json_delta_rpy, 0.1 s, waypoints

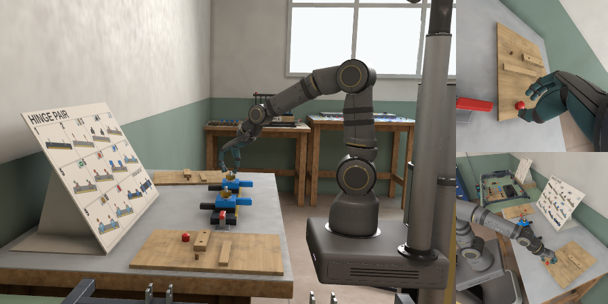R 421 -205 41, 0 0 -100, 87 -50 0, 27, tips 12 20 105, 20 59 105, 5 59 105. Base. Camera 334 1143 327, 7 -98 -17, -100 -7 2

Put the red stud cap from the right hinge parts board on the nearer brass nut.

{"arm": {"position": {"x": 0.5, "y": 0.1, "z": -17.1}, "grip": 0.20, "thumb": {"thumb_x": 1.0, "thumb_y": 5.0, "thumb_z": -1.0}, "index": {"index_x": 0.0, "index_y": -2.0, "index_z": 0.0}, "middle": {"middle_x": 0.0, "middle_y": -1.0, "middle_z": 0.0}}, "base": {"forward": -0.1, "left": 0.0, "turn_left": 0.0}}
